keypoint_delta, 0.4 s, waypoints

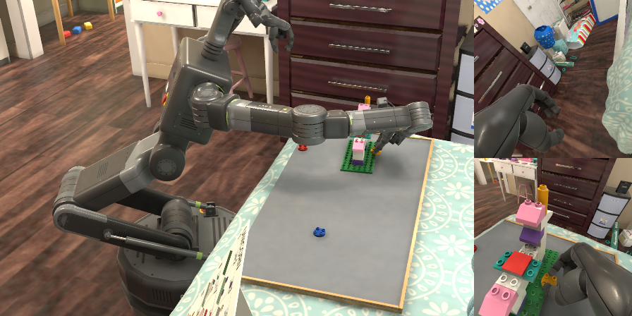R 383 947 1709, -48 87 14, 28 0 96, 6, tips 15 32 124, 16 61 125, 7 45 63, -10 43 56, -22 41 52. L 125 805 2240, 5 100 1, -94 6 -33, 28, tips 15 -25 124, 24 -69 125, 6 -69 125, -10 -40 66, -21 -39 59. Base. Camera 1000, -3 49 87, 100 5 0

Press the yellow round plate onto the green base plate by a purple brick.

R499505501501501508498500496t500505499i500496499m500500502r500500501l500500500 L500500500505500501496501498t500499500i500500500m500500500r500500500l501500499 B500500500
